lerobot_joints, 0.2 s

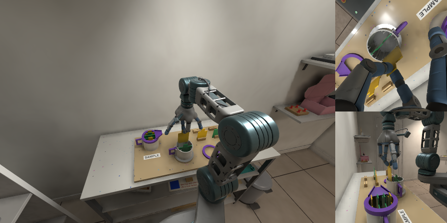R joints 30 -37 -11 107 -1 84 8, 475 -47 1055, 0 0 -100, 100 -1 0, 0, tips 0 -8 156, 98 0 156, 0 8 157, -98 0 155. Torso joints 534. Camera 26 144 1522, 79 -17 -58, -21 -98 0
{"j1.pos": 30.1, "j2.pos": -37.4, "j3.pos": -11.1, "j4.pos": 106.9, "j5.pos": -0.6, "j6.pos": 84.2, "j7.pos": 8.4, "grip.pos": 0, "thumb_x.pos": 0.0, "thumb_y.pos": -7.9, "thumb_z.pos": 156.5, "index_x.pos": 98.1, "index_y.pos": 0.0, "index_z.pos": 155.9, "middle_x.pos": 0.0, "middle_y.pos": 8.1, "middle_z.pos": 156.8, "ring_x.pos": -98.0, "ring_y.pos": 0.0, "ring_z.pos": 155.3, "t1.pos": 533.9}

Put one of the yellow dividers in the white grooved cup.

{"j1.pos": 30.5, "j2.pos": -38.1, "j3.pos": -11.3, "j4.pos": 111.8, "j5.pos": -0.4, "j6.pos": 79.6, "j7.pos": 8.4, "grip.pos": 0, "thumb_x.pos": 0.0, "thumb_y.pos": 5.0, "thumb_z.pos": 148.8, "index_x.pos": 97.9, "index_y.pos": 0.0, "index_z.pos": 156.0, "middle_x.pos": 0.0, "middle_y.pos": -12.4, "middle_z.pos": 143.2, "ring_x.pos": -98.9, "ring_y.pos": 0.0, "ring_z.pos": 155.0, "t1.pos": 533.8}
